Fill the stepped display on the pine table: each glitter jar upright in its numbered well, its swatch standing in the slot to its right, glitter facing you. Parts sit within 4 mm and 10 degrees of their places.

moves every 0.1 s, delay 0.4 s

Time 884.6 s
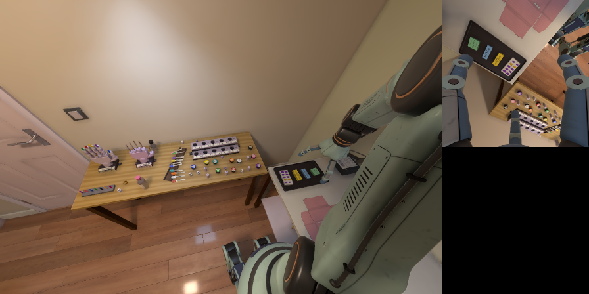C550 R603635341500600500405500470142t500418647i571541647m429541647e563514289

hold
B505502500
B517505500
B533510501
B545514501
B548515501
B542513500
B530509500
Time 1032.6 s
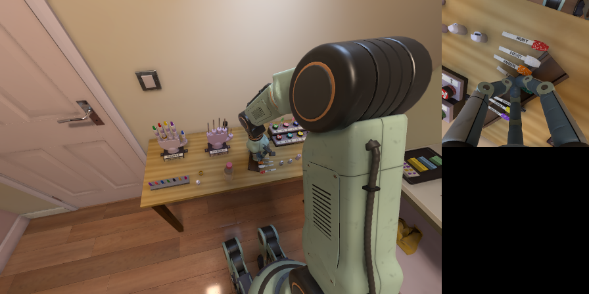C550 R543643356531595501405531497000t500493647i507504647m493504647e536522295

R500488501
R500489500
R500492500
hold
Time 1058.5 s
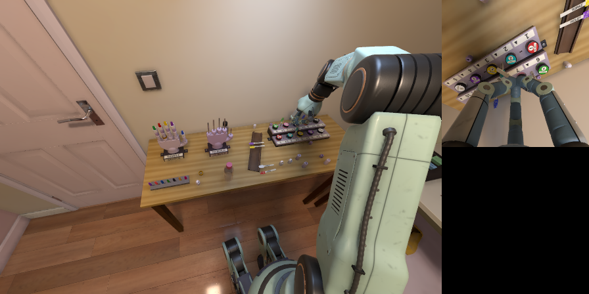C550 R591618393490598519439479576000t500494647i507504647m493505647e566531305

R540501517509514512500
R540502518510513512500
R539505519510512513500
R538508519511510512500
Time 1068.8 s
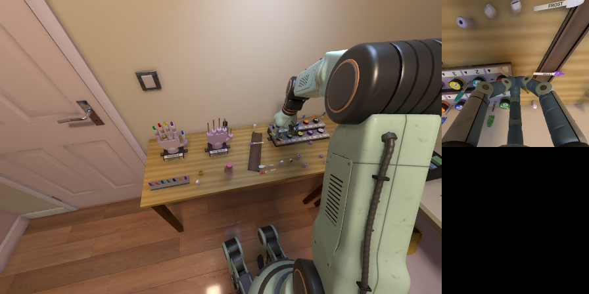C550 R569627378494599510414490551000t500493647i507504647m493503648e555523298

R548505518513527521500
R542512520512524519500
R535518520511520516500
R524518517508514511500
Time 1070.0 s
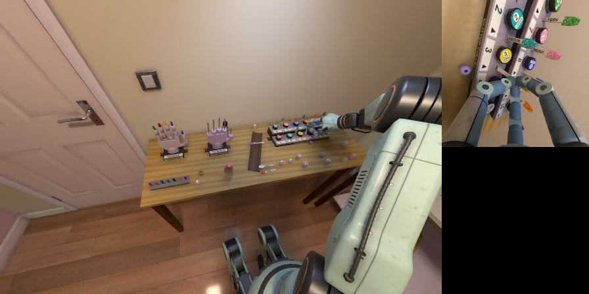C550 R611631396466571561501435576000t500492647i507504647m493503648e583537305

R501505503
R500504502m506497496
R500503502
R501502502
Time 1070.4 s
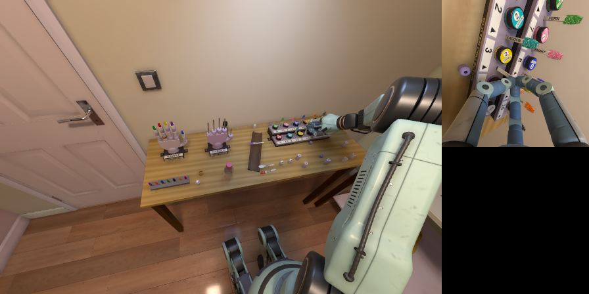C550 R611632396467571562503435576000t500492647i507504647m493503648e584538305

R501501501501500500500
R500501499507502500500
R500502495512503499500t500503498
R499502492513503496500
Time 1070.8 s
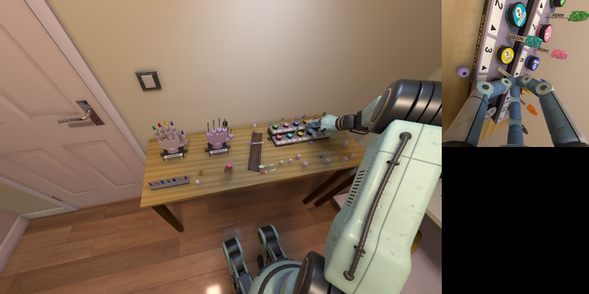C550 R611634397466571562503435576000t500493647i506504647m493504647e584539306

R498501491512502493500
R497502490508501490500
R496502490504500489500t500504498
R496504492502500490500
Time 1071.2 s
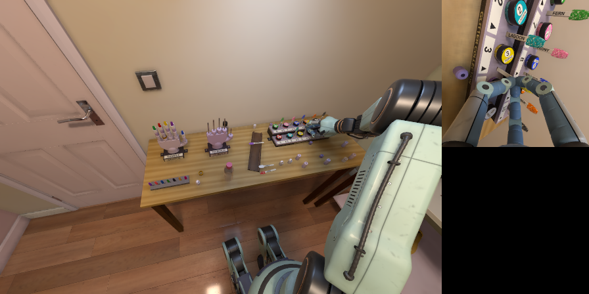C550 R611634396469564571504427568000t500492647i506504647m493504647e584537305

R496505495502500492500
R498505496i494497497m507497497
R499504498500500498500
R500502499
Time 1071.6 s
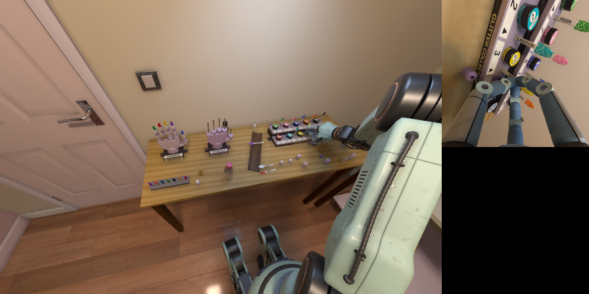C550 R610635393479559578494420560000t500492647i506504647m493503647e580534303

hold
hold
hold
Rt500503499i495498497m506498497
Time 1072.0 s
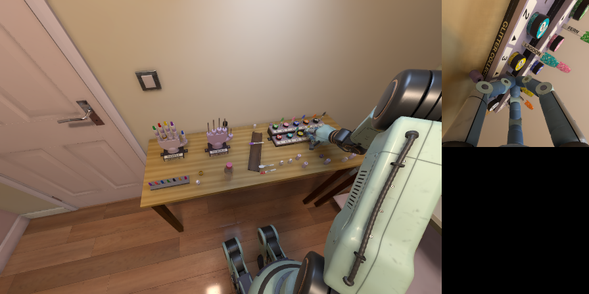C550 R610637391483559578489420558000t500492647i507504647m493503648e579533303

Rt500499499i499500498m501500498
Rt500494500i504503499m496503499
Rt500494500i505503499m494504499
Ri505503500m495503500
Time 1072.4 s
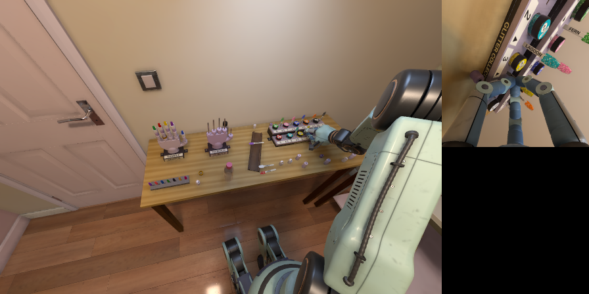C550 R610637391483560578489420559000t500492647i507504647m493503648e579533303

Rt500498500
hold
hold
R500499498
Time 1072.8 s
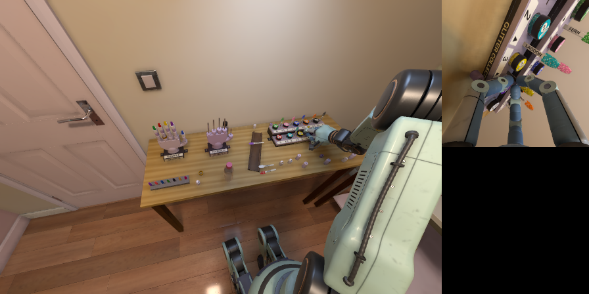C550 R610637391483560578489420559010t500486647i511506646m489507646e579533303

R501496495
R499491492500499500500
R495484489499497499500
R486480489497491498500t500501500i499500500m501500500
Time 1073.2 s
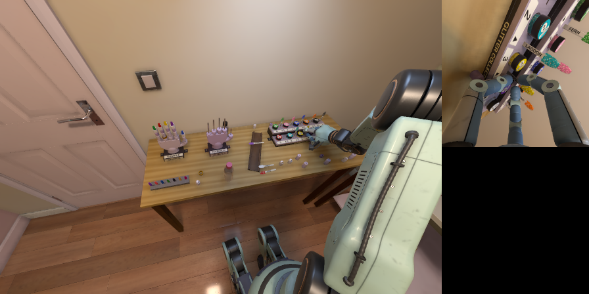C550 R610637391483560578489420559013t500486646i512507646m488507647e579533303

R475478493494483496500
R465481497490477493500
R458485501488473490500
R454489503486471488500
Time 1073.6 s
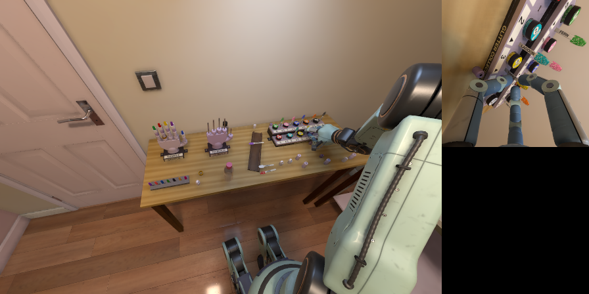C550 R607631387479561576485421559012t500486646i512507646m488507647e577528299

R453492504485471485500
R453495504485471482500
R451497504485471480500
R451500504485472477500
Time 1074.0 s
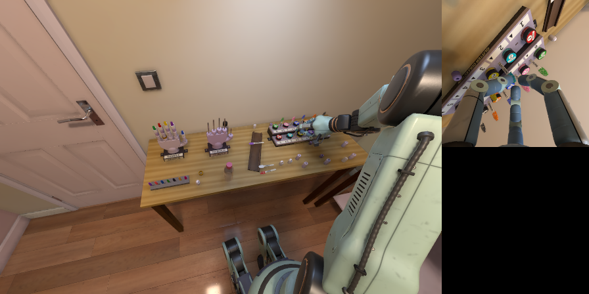C550 R592624386465574557456433560011t500487646i512507646m488507647e571525297

R450503503487473475500
R450506503489475474500
R450508503491475471500
R454511502493477472500
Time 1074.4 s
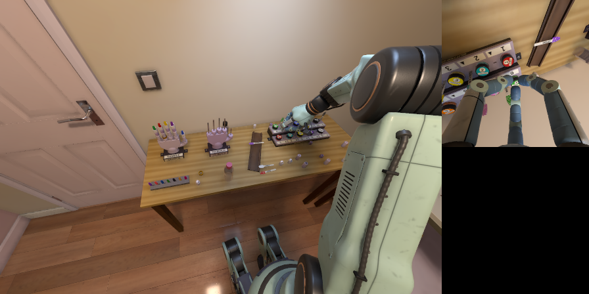C550 R568623386474594520414468540011t500487646i512507646m489507647e558525300

R459515502495480475500
R467516502496484480500
R479513502498490488500
R489509501499495494500
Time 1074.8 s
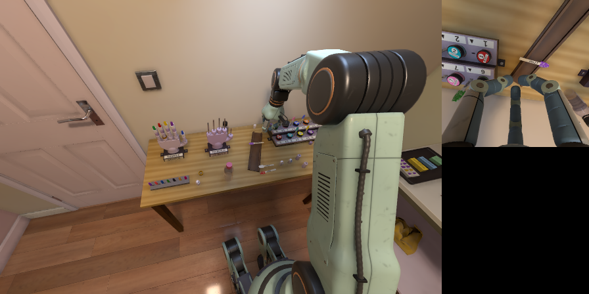C550 R548627386510599504401510508011t500487646i512507646m489507647e543529305

hold
R500501500
R501500500500500500500
hold
